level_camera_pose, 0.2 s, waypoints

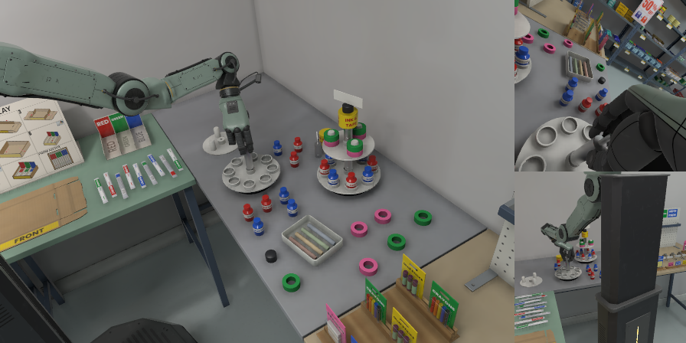R -145 751 1086, 1 100 0, 8 0 -100, 16, tips 20 36 148, 32 71 151, 8 71 150, -13 52 67. Base. Camera 893, -9 62 78, 99 14 0
R464688521501600500508500400016t500500500i500500500m500500500r500500500 B500500500

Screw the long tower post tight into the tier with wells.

R464688522500600500507500400001t504512497i498491497m500493498
